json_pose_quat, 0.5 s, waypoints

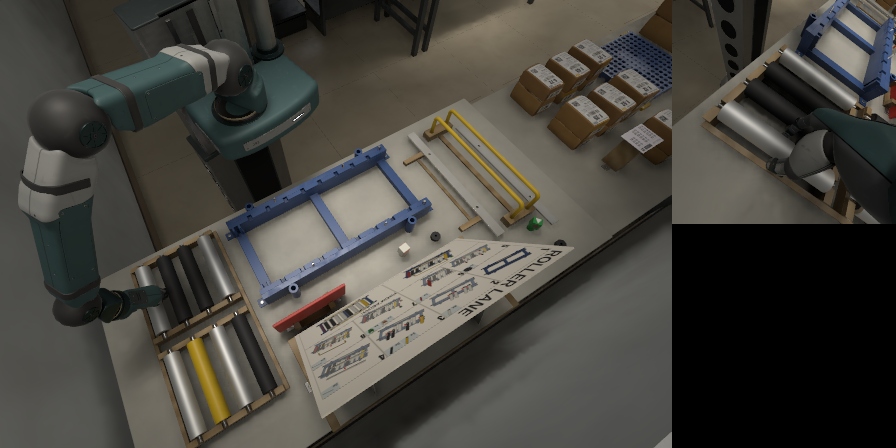R 219 -489 41, -24 -38 -90, 16 90 -42, 17, tips 20 35 125, 21 95 126, 5 40 64. Base. Camera 706 -214 902, -35 27 -90, 65 76 -3
{"arm": {"position": [0.219, -0.489, 0.041], "rotation": [0.100, -0.102, -0.968, 0.204], "gripper": 0.017, "thumb": [0.020, 0.035, 0.125], "index": [0.021, 0.095, 0.126], "middle": [0.005, 0.040, 0.064]}, "base": [0.000, 0.000, 0.000]}

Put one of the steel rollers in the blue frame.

{"arm": {"position": [0.219, -0.491, 0.034], "rotation": [0.099, -0.102, -0.968, 0.205], "gripper": 0.019, "index": [0.021, 0.100, 0.124]}}
